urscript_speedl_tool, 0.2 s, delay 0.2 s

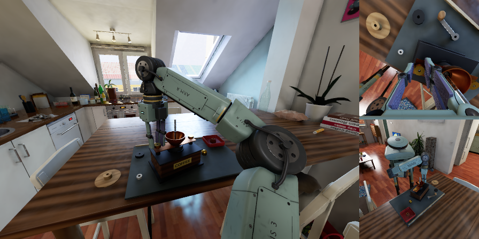R -87 221 390, -1 100 1, 67 0 74, 26. Base. Head 13 19. Camera 352, 0 32 95, 100 0 0

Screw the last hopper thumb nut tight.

speedl(in_tool([0.002, -0.022, -0.002, -0.01, 0.02, -2.09]), a=5)
rq_move(174)
set_base([0.000, 0.000, 0.00])
set_head([0.00, 0.00])
